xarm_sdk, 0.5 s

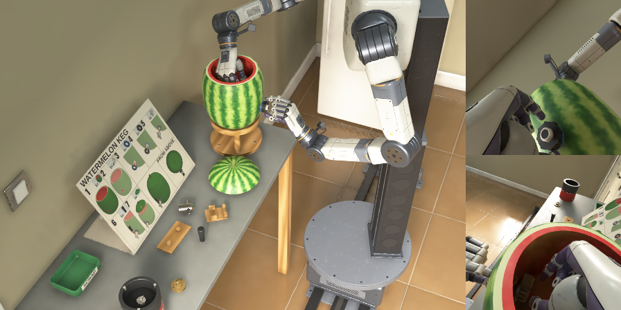R 461 15 255, -40 9 -91, 34 94 -5, 12, tips 14 28 124, 15 66 126, 6 44 74, -10 40 66, -21 39 60. L 373 49 196, 94 -35 0, 3 9 -100, 31, tips 15 -15 125, 15 -79 125, 6 -43 74, -10 -40 66, -21 -39 60. Base. Camera 323 1679 1593, 8 -71 -70, -100 -6 -5
right.set_servo_cartesian([461.0, 15.2, 254.6, -176.6, -23.7, 158.7])
right.set_gripper_position(108)
right.move_thumb(14.5, 27.9, 124.3)
right.move_index(15.4, 66.2, 125.7)
right.move_middle(6.3, 44.0, 73.9)
right.move_ring(-9.7, 40.4, 65.7)
right.move_little(-21.0, 38.7, 59.9)
left.set_servo_cartesian([372.8, 48.9, 195.5, -89.9, 5.4, -110.3])
left.set_gripper_position(271)
left.move_thumb(14.8, -15.3, 124.5)
left.move_index(14.7, -78.7, 125.0)
left.move_middle(6.2, -43.3, 73.9)
left.move_ring(-10.1, -40.3, 66.1)
left.move_little(-21.1, -38.7, 59.9)
base.move(0.0, 0.0, 0.0)

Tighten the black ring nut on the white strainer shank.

right.set_servo_cartesian([460.9, 15.2, 254.7, -176.6, -23.7, 158.7])
right.set_gripper_position(110)
right.move_thumb(14.1, 27.3, 124.5)
right.move_index(15.2, 66.1, 125.6)
right.move_middle(6.3, 44.0, 73.7)
right.move_ring(-9.7, 40.4, 65.5)
right.move_little(-20.7, 38.7, 60.0)
left.set_servo_cartesian([372.4, 47.0, 196.1, -89.5, -44.4, -110.6])
left.move_thumb(14.8, -15.4, 124.5)
left.move_index(14.9, -79.4, 125.1)
left.move_middle(6.2, -43.6, 73.5)
left.move_ring(-10.2, -40.3, 65.2)
left.move_little(-20.8, -39.1, 59.8)
base.move(0.0, 0.1, 0.0)
